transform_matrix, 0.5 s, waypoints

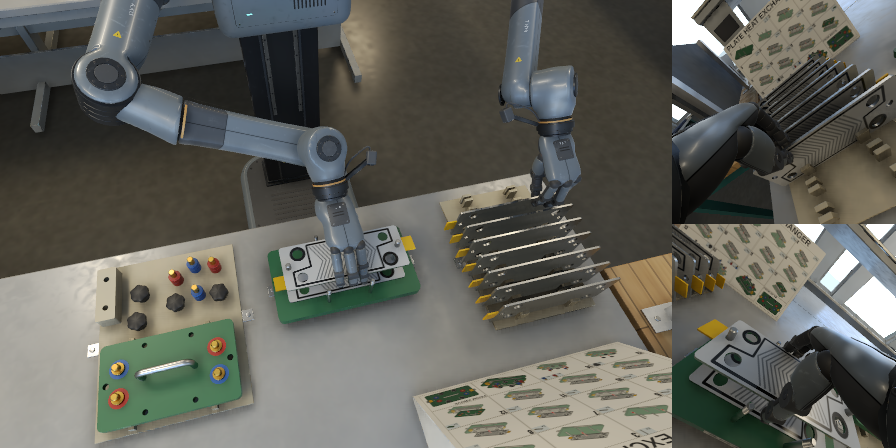R 599 20 75, 14 4 -99, 99 0 14, 85, tips 17 -4 123, 28 98 126, 6 95 125, -17 97 122. L 562 436 87, 11 0 -99, -99 0 -11, 0, tips 16 -40 123, 24 -54 124, 6 -54 124, -14 -42 57. Base. Camera 942 -108 803, -50 14 -86, 24 97 2
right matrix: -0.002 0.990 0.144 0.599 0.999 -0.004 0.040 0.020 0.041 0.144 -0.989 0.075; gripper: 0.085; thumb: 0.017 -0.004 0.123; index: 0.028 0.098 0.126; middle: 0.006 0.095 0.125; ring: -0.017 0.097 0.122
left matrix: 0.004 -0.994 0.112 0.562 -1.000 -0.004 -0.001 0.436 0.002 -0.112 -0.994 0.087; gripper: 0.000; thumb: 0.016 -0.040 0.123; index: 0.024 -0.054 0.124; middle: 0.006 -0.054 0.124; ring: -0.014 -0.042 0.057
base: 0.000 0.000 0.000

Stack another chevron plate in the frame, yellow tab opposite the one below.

right matrix: 0.005 0.999 0.054 0.597 0.999 -0.008 0.048 0.019 0.048 0.054 -0.997 0.041; gripper: 0.070; thumb: 0.017 0.010 0.125; index: 0.029 0.091 0.127; middle: 0.006 0.087 0.124; ring: -0.017 0.093 0.122
left matrix: 0.004 -0.994 0.112 0.561 -1.000 -0.004 -0.001 0.436 0.001 -0.112 -0.994 0.088; thumb: 0.021 -0.067 0.110; index: 0.023 -0.040 0.118; middle: 0.006 -0.042 0.117; ring: -0.013 -0.042 0.057
